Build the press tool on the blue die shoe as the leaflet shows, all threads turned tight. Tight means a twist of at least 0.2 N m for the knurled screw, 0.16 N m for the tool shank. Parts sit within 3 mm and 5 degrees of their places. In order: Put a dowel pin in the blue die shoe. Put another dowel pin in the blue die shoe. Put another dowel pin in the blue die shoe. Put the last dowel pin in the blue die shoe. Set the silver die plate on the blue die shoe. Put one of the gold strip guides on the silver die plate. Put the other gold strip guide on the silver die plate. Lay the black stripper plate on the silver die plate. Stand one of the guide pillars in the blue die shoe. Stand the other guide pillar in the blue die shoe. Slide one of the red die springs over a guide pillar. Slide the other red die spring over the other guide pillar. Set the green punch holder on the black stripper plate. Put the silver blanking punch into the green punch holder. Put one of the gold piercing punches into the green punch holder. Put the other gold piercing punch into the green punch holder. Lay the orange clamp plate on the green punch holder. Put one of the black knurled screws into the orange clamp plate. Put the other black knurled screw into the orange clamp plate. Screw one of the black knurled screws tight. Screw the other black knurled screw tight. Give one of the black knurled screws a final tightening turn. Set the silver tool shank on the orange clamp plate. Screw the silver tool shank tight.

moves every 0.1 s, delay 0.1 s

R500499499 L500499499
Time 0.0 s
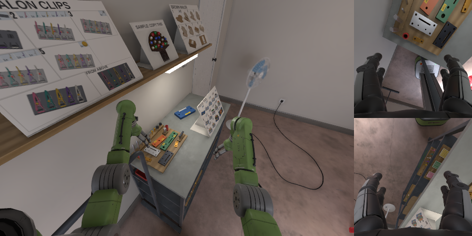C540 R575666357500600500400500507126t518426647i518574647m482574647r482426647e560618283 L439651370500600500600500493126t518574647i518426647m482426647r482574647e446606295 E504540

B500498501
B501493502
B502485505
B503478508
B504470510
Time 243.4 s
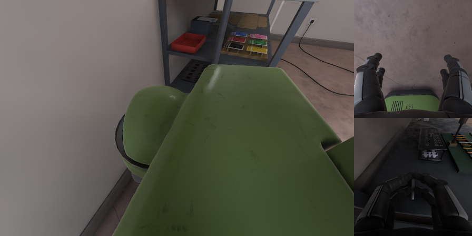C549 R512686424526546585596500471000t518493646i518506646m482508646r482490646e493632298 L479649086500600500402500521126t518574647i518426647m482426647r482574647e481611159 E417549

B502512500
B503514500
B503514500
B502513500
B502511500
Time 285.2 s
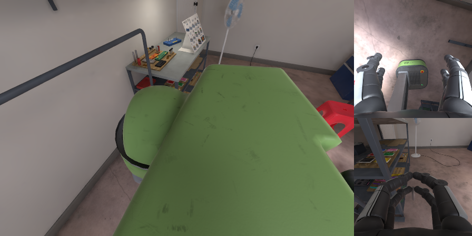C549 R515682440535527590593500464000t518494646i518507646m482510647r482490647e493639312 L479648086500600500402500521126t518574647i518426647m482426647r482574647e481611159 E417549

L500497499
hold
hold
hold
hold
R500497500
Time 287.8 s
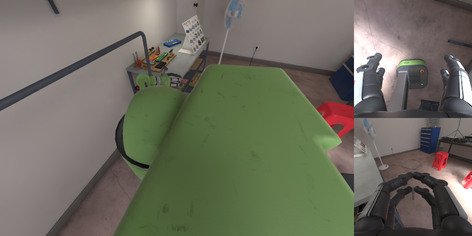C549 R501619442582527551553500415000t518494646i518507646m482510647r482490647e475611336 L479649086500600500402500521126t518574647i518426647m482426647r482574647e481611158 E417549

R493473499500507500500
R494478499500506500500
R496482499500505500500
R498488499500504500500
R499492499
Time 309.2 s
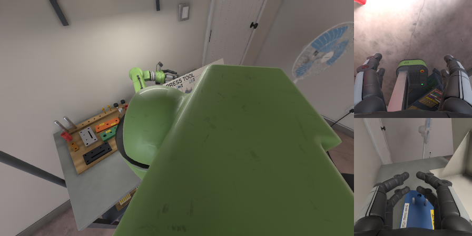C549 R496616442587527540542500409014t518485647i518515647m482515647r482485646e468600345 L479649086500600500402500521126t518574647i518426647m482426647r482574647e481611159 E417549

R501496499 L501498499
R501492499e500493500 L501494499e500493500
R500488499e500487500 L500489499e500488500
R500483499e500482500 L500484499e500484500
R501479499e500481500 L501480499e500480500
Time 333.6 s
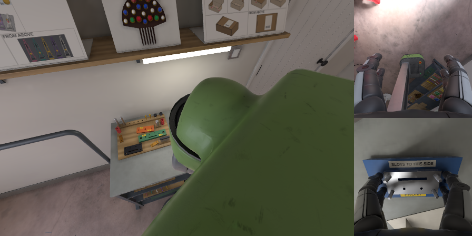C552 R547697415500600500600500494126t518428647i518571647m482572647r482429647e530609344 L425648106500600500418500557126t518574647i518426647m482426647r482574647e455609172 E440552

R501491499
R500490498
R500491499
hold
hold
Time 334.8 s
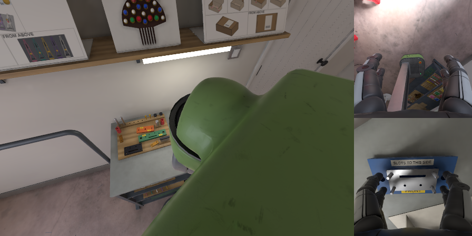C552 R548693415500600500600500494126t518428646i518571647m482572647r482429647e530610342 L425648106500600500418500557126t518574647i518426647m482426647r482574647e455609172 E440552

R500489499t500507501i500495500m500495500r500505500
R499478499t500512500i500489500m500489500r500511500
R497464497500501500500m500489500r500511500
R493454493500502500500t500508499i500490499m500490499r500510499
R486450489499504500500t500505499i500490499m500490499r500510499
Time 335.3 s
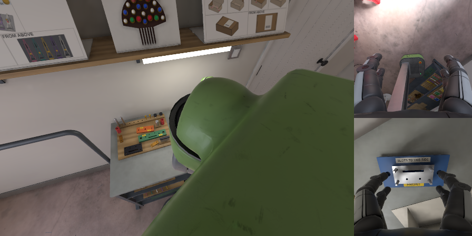C552 R547685414500600501600500493107t518439647i518562647m482562647r482438647e529611340 L425647106500600500418500557126t518574647i518426647m482426647r482574647e455609172 E440552

R479452485499506501500t500505500i500489500m500489500r500511500
R472459479499508501500t500505500i500488500m500488500r500512500
R466467475499509500500t500507500i500488500m500488500r500513500
R461477472498511500500t500508500i500488500m500488500r500512500
R457485469498512500500t500508500i500488500m500488500r500512500
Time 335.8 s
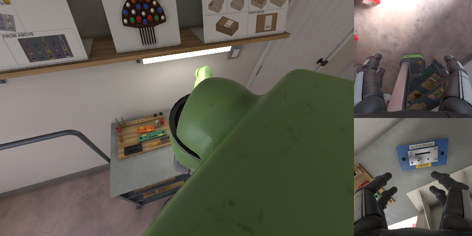C552 R533660404500600502598500479080t518449646i518545647m482545647r482456647e522612330 L425647106500600500418500557126t518574647i518426647m482426647r482574647e456609172 E440552

R456493468498512501500t500508500i500488500m500488500r500512500
R455498468498513501500t500508500i500488500m500488500r500512500
R455501468498513500500t500509500i500488500m500488500r500512500
R455502468499513500500t500512500i500488500m500488500r500512500
R456502467499513501500t500512500i500495500m500495500r500505500e487504473 Le500501500
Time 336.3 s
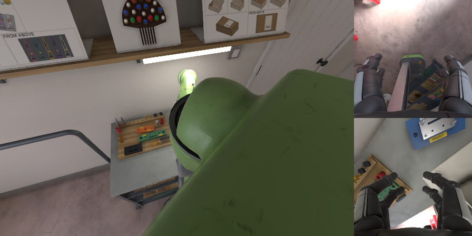C551 R510658388501600501590500457050t518462646i518528647m482528647r482473647e513617315 L425648106500600500418500557126t518574647i518426647m482426647r482574647e456609173 E440552

R456502467499513501500t500512500i500495500m500495500r500505500
R456502468499512501500t500512500i500497500m500497500
R455503468499512501500t500503499i500493498m500493498r500507498
R456505468498513500500t500510496i500480493m500480493r500519493
R456508469498513500500t500503500i500499500m500499500r500500501
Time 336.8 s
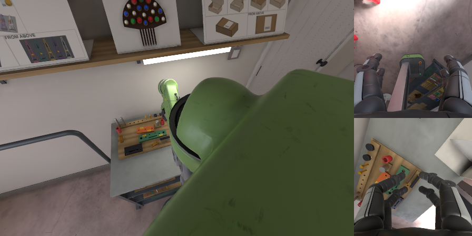C551 R486660371500600501578501438026t518477646i518519646m482519646r482482646e507622301 L425649106500600500418500557126t518574647i518426647m482426647r482574647e456610173 E440552

R458515470499512501500t500508499i500493498m500493498r500507498
R461522471499511501500t500496502i500510503m500510503r500490503
R465531474499510501500t500498501i500507502m500507502
R470539479500508501500
R478545485500506501500r500496501
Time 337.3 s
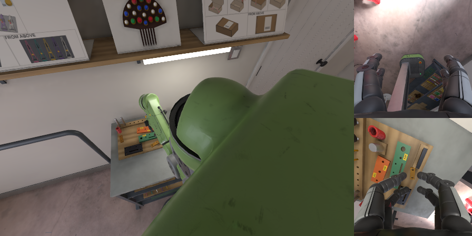C551 R465671356500600500564500423022t518480646i518518646m482518646r482482646e504630294 L425649107500600500418500557126t518574647i518426647m482426647r482574647e456610173 E440552

R486548489500505501500
R492546494
R497539497500501501500
R500526499
R501514500
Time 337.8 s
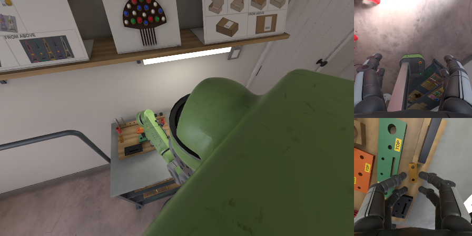C551 R459694351501600499559499419024t518480646i518520646m482520646r482480646e504639290 L425649106500600500418500557126t518574647i518426647m482426647r482574647e456610173 E440552

R501506500
R501502500
hold
hold
hold
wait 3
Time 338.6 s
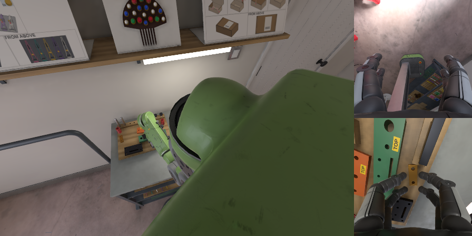C551 R459696351500600500559500419024t518480646i518520646m482520646r482480646e505640290 L425649106500600500418500557126t518574647i518426647m482426647r482574647e456610173 E440552

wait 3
R501500501
hold
hold
R501500500
hold
R501501500
R501504499
R501508499
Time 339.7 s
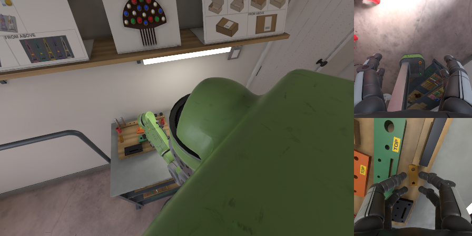C551 R459697352500600500559500419024t518480646i518520646m482520646r482480646e504640290 L425649106500600500418500557126t518574647i518426647m482426647r482574647e456610173 E440552

R500509499
R500509500
hold
hold
hold
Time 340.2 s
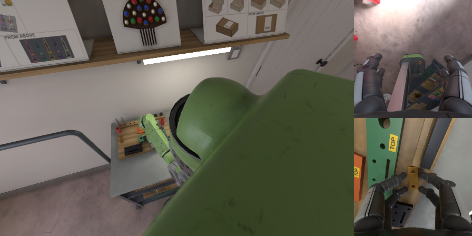C551 R459701351500600500559500419024t518480646i518520646m482520646r482480646e505641289 L425649106500600500418500557126t518574647i518426647m482426647r482574647e456610173 E440552

R501500500t500504500i500495500m500495500r500504500
hold
Rt500504500r500504500
Rt500504500i500499500m500495500r500504500
Rt500501500i500497499m500497499r500502499
Rt500505498i500490497m500491497r500508497
Rm500491496
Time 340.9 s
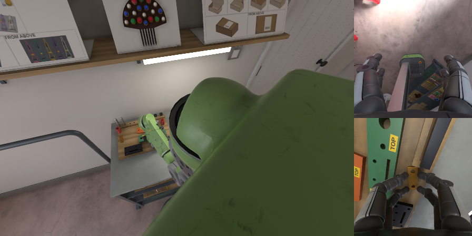C551 R459701351500600500559500419017t518484647i518517647m482516647r482484646e505641290 L425649106500600500418500557126t518574647i518426647m482426647r482574647e456610173 E440552

R501499500t500506498m500491497r500508498
Ri500493498m500493498
R501500501t500503499i500493497m500493497r500508497
R501499501t500503499i500492497m500491497r500509497
Rt500504498i500491496m500490496r500511496
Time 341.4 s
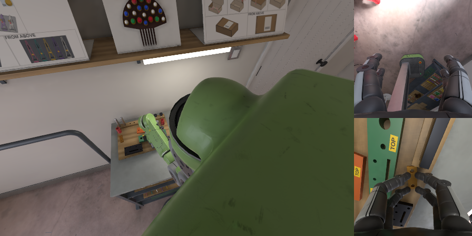C551 R459700351500600500559500419007t518489645i518511646m482512645r482486646e505641290 L425649107500600500418500557126t518574647i518426647m482426647r482574647e456610173 E440552

R500497500t500505498i500489495m500489495r500512495
R500495500t500506498i500488495m500488495r500513495
R501493500t500507497i500487494m500487494r500515494
R501493500t500508496i500486493m500485493r500516493
R500494500
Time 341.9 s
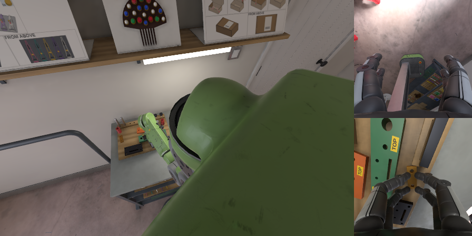C551 R459699351500600500559500419007t518488645i518511645m482511645r482486646e505640289 L425648106500600500418500557126t518574647i518426647m482426647r482574647e456610173 E440552

hold
hold
hold
R503491502500497500500
R506482506500494500500
R509477511500489500500
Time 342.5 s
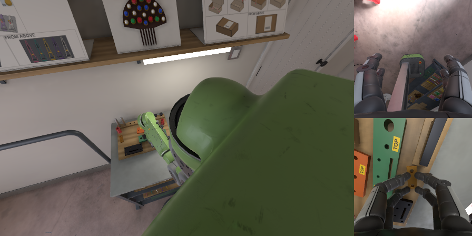C551 R459697351500600500559500420007t518488645i518511645m482511645r482486646e505640290 L425649106500600500418500557126t518574647i518426647m482426647r482574647e456610173 E440552

R515476516500485500500
R526474520500484500500
R536473522501486500500
R542473521500488500500
R544474521500490500500
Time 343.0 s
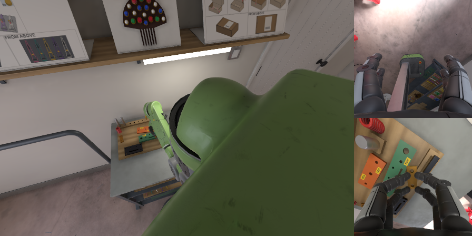C551 R470683361499600501578501437007t518488645i518511645m482511645r482486646e505636293 L425649106500600500418500557126t518574647i518426647m482426647r482574647e456610172 E440552

R545475520500492500500
R546476520500494499500
R546477519500494499500
R546477520500494499500
R546478520500494499500
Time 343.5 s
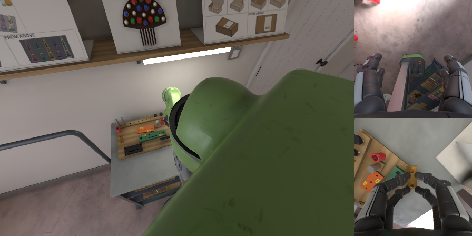C551 R493670371498600501586502449007t518488645i518511645m482511645r482486646e509629299 L425648106500600500418500557126t518574647i518426647m482426647r482574647e456610173 E440552

R547480521500494499500
R548484521501493500500
R548487523501493500500
R548493524500492499500e515484524
R547498526500491499500e517486526
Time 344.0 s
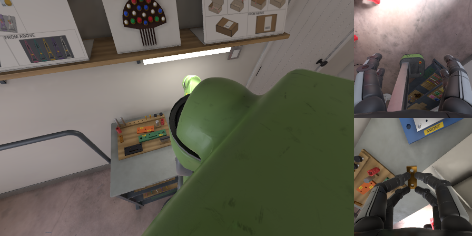C551 R519660383498600501592502460007t518488645i518511645m482511645r482486646e515620309 L425648106500600500418500557126t518574647i518426647m482426647r482574647e456610172 E440552

R546506527501491500500e518491526
R544514528501491500500
R540521528501491499500
R536526528502491499500
R534530528502491500500
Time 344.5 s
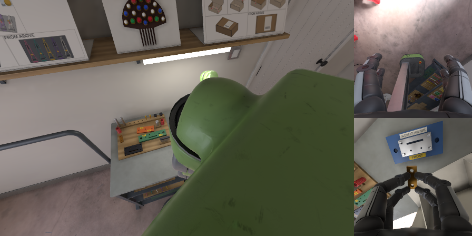C552 R542665398498600499597502476007t518488645i518511645m482511645r482486646e525615324 L425648106500600500418500557126t518574647i518426647m482426647r482574647e455610172 E440552

R533531527502491500500
R528529523502492500500
R521525518502493499500
R513517511502496499500
R505509505
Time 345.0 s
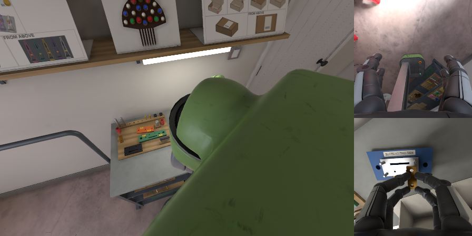C552 R558681410497600499600503491007t518488645i518511645m482511645r482486646e535608339 L425648106500600500418500557126t518574647i518426647m482426647r482574647e455610172 E440552

R501504501
R499502500
R499501500501500500500
hold
hold
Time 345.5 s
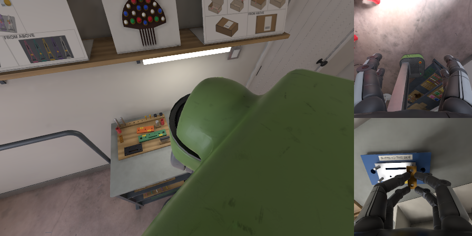C552 R560684412498600500600502493006t518488645i518510645m482511645r482486646e536608341 L425648106500600500418500557126t518574647i518426647m482426647r482574647e455610172 E440552

hold
hold
hold
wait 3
R499498498
hold
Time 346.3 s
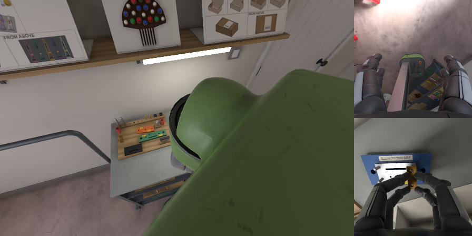C552 R560684412498600500600502493006t518488645i518510645m482511645r482487646e536608341 L425648106500600500418500557126t518574647i518426647m482426647r482574647e455610172 E440552

hold
hold
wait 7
R500501499
R500503499500500501500
R500504499499500501500
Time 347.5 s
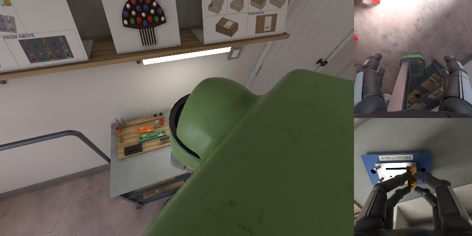C552 R560684412498600500600502493006t518488645i518510645m482510645r482487646e536608340 L425648106500600500418500557126t518574647i518426647m482426647r482574647e455610172 E440552

R500503500
R499503500500500501500t500506498i500491497m500491496r500510496
R500504499500501501500
R500503499t500498504i500504505m500503504r500498504
R500501499500500500500t500499503i500503504r500498503
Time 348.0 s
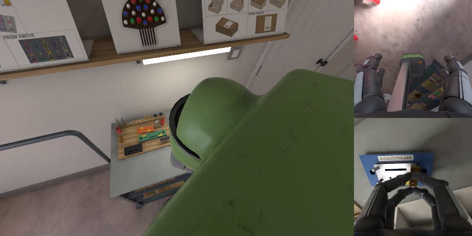C552 R560687412496600499600504492000t518492644i518504643m482505643r482494643e537606342 L425648106500600500418500557126t518574647i518426647m482426647r482574647e455610172 E440552

Rt500500502i500501503m500501503r500500502
Rt500504500i500498501m500497501r500504500
R500499499500499500500t500496500i500507500m500505500r500495500
R500498499500495500500t500490500i500515500m500511500r500489500
R500498499500493500500t500484500i500520500m500517500r500483500
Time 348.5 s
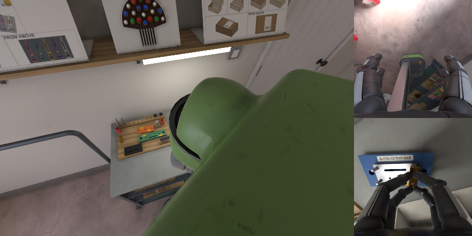C552 R560687412496600499600504493000t518492647i518507647m482507647r482492647e537606343 L425648106500600500418500557126t518574647i518426647m482426647r482574647e455610172 E440552

R499498499t500482500i500519500m500519500r500481500
Rm500514500
hold
hold
hold
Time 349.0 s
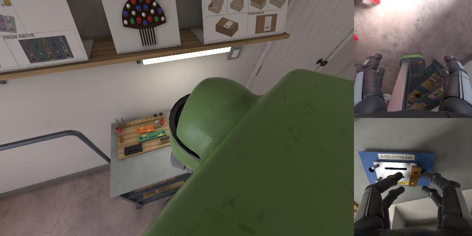C552 R560687412496600499600504499042t518471647i518529646m482528647r482471646e537606343 L425648106500600500418500557126t518574647i518426647m482426647r482574647e455610172 E440552

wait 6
R500502499
R500505499
R499507500
R498507500
R498504500
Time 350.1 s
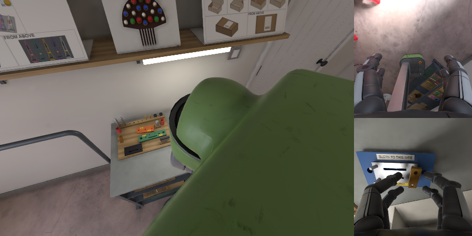C552 R559689412496600498600504499044t518470647i518530646m482530647r482470646e537605343 L425648106500600500418500557126t518574647i518426647m482426647r482574647e455610172 E440552

R498503499
R498501500
R498500499
R497499499
R497499499
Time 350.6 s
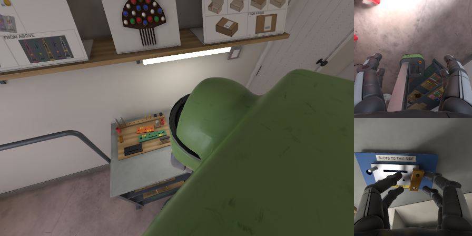C552 R559691412496600499600504499044t518470647i518530646m482530647r482470646e537605344 L425648106500600500418500557126t518574647i518426647m482426647r482574647e455610172 E440552

R497499499
R497499499
R497499500
hold
R499499499
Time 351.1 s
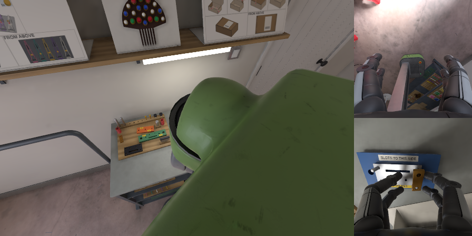C552 R557691413496600499600504499044t518470647i518530646m482530647r482470646e536606344 L425648106500600500418500557126t518574647i518426647m482426647r482574647e455610172 E440552

hold
hold
hold
hold
R500493499
R500486499
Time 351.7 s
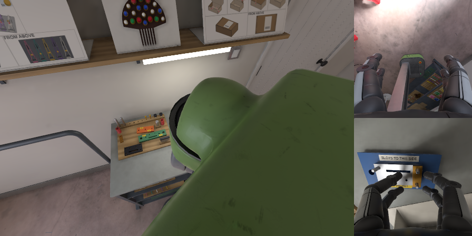C552 R557691413496600498600504499044t518470647i518530646m482530647r482470646e536606343 L425648106500600500418500557126t518574647i518426647m482426647r482574647e455610172 E440552

R500483499
R499485498
R500490498
hold
hold
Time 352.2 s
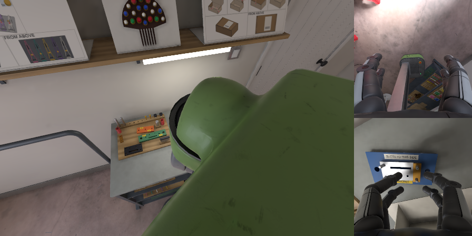C552 R557684413496600499600504499044t518470647i518530646m482530647r482470646e535607342 L425648106500600500418500557126t518574647i518426647m482426647r482574647e455610172 E440552

hold
B501500501
B506502508
R499499499 B513505519
B516507523
B511505514
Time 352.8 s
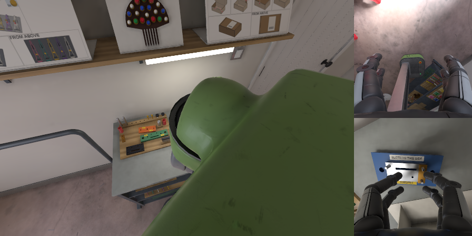C552 R556685413495600499600505499044t518470647i518530646m482530647r482470646e531607342 L425648106500600500418500557126t518574647i518426647m482426647r482574647e453610172 E440552

hold
hold
hold
hold
hold
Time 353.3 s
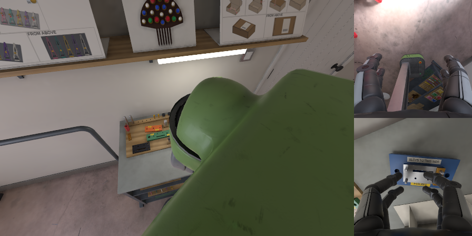C552 R558684412496600499600504499044t518470647i518530646m482530647r482470646e536607342 L426648106500600500418500557126t518574647i518426647m482426647r482574647e456610172 E440552

hold
hold
hold
hold
R500488499t500502500i500499500m500498500r500501500
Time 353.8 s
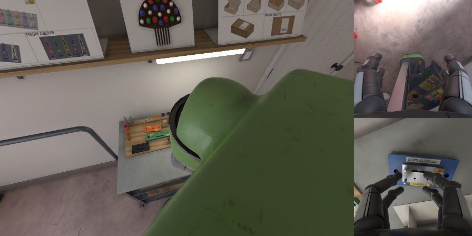C552 R557684412496600499600504499044t518470647i518530646m482530647r482470646e536607342 L425648106500600500418500557126t518574647i518426647m482426647r482574647e456610172 E440552

R497476498t500505500i500493500m500495500r500507500
R486465497i500490500r500510500
R474460495t500505500i500495500m500495500r500504500
R462462494t500505500i500495500m500495500r500504500
R453470492499501500500t500505500m500495500r500502500
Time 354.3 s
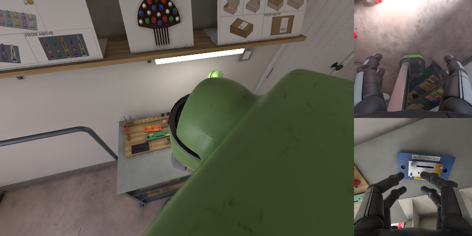C552 R551671412496600499600504499032t518475647i518523646m482525647r482478646e531607338 L425648106500600500418500557126t518574647i518426647m482426647r482574647e455610172 E440552

R448478492t500503499i500494499m500495499r500506499
R446483492499501500500t500502500i500498500m500498500r500501500
R445488491t500503499i500495499m500495499r500504499
R444491489500499500500t500507498i500491497m500490497r500509497
R444494486t500499501i500501501m500501501r500499501
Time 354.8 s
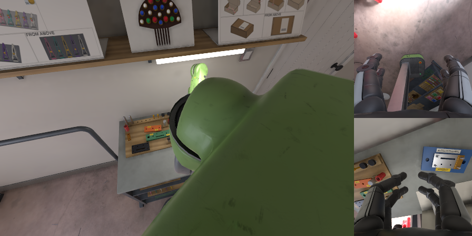C552 R524660408497600499600503497022t518480646i518519646m482519646r482481646e519609332 L425648106500600500418500557126t518574647i518426647m482426647r482574647e456610172 E440552

R445497484499498500500i500504501m500503501
R447500481499496500500
R448503478500495500500t500499500
R450506475500494500500
R452509473500493500500
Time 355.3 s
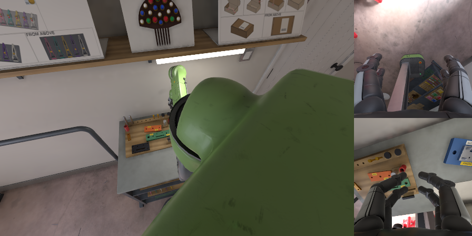C552 R495659399498600500600502503024t518480647i518520646m482519646r482480647e507613324 L425648106500600500418500557126t518574647i518426647m482426647r482574647e456610172 E440552

R454513472499492500500
R455515471499492501500
R454517473500492501500
R454518474500493500500
R453519477500493500500
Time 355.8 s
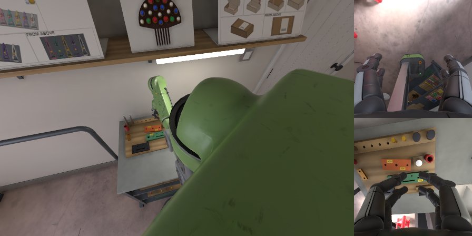C551 R470666384499600500599501517024t518480647i518520646m482519647r482480647e499619315 L425648106500600500418500557126t518574647i518426647m482426647r482574647e456610172 E440552

R453520479500494501500
R452520481500494501500
R452521483500495500500
R452522485501495500500
R451523486501496501500
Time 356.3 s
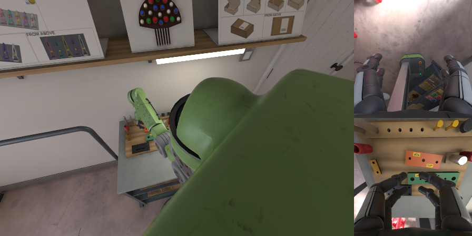C551 R444678373500600499596500528024t518480646i518520646m482519647r482480647e489623312 L425648106500600500418500557126t518574647i518426647m482426647r482574647e456610172 E440552

R451523486501496501500
R453524487500496501500
R459524489500496502500
R467522491501497502500
R480516494
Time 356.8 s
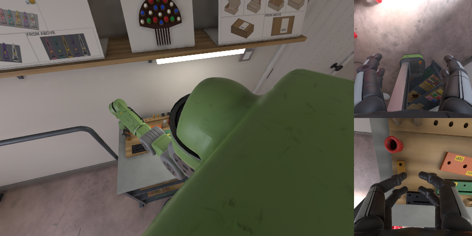C551 R419691366501600499593499536024t518480646i518520646m482520647r482480647e475621314 L426649106500600500418500557126t518574647i518426647m482426647r482574647e456610172 E440552

R491509498
R498504500
R500502501
hold
hold
